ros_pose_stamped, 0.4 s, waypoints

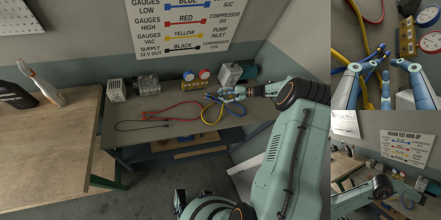R 625 -113 52, 36 75 -56, 90 -12 41, 25, tips 0 -21 146, 18 10 147, -18 10 147. Base. Camera 45 214 667, 58 3 -82, 6 -100 0
pose: {position: {x: 0.6247, y: -0.1125, z: 0.0518}, orientation: {x: -0.601, y: -0.647, z: -0.448, w: 0.138}}
gripper: {position: 0.0252}
thumb: {thumb_x: 0.0000, thumb_y: -0.0209, thumb_z: 0.1463}
index: {index_x: 0.0176, index_y: 0.0102, index_z: 0.1469}
middle: {middle_x: -0.0178, middle_y: 0.0102, middle_z: 0.1469}
base: {forward: 0.0000, left: 0.0000, turn_left: 0.000}

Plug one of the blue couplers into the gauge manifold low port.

pose: {position: {x: 0.6284, y: -0.1077, z: 0.0508}, orientation: {x: -0.602, y: -0.647, z: -0.448, w: 0.137}}
gripper: {position: 0.0131}
thumb: {thumb_x: 0.0000, thumb_y: -0.0157, thumb_z: 0.1465}
index: {index_x: 0.0126, index_y: 0.0072, index_z: 0.1469}
middle: {middle_x: -0.0128, middle_y: 0.0072, middle_z: 0.1469}
base: {forward: 0.0000, left: 0.0001, turn_left: 0.000}
